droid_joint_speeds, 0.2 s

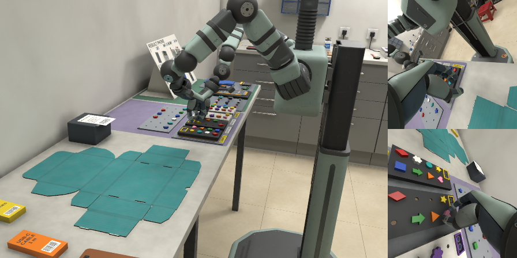R joints 122 14 55 122 32 18 -32, 419 31 36, 0 1 -100, 72 70 1, 6, tips 13 26 104, 13 52 105, 6 37 55, -9 35 49. L joints 149 18 -24 107 -41 -66 -115, 373 286 115, -1 0 -100, 51 86 0, 21, tips 12 -23 105, 20 -56 105, 5 -56 106, -8 -34 55. Torso joints 687. Base. Camera 48 1477 557, 25 -90 -36, -96 -28 4

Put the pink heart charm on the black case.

[-0.02, 0.00, -0.01, -0.01, -0.01, 0.02, -0.02, 1.00, 0.000, 0.000, 0.000, 0.000, 0.000, 0.000, 0.000, 0.000, 0.000, 0.000, 0.000, 0.000, 0.00, 0.00, 0.00, 0.00, 0.00, 0.00, 0.00, 0.74, 0.000, 0.000, 0.000, 0.000, 0.000, 0.000, 0.000, 0.000, 0.000, 0.000, 0.000, 0.000, 0.000, 0.000, 0.000, 0.00]
